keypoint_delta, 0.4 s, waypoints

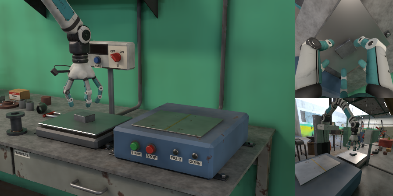R -253 328 1342, 0 100 0, 66 0 75, 90, tips 0 -53 146, 51 -16 147, 31 43 146, -31 43 146, -50 -16 146. Camera 465, 0 23 97, 100 1 0

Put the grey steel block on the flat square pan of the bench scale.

R474441456497499496503500502t500500500i500500500m501500500r499501500l500500500
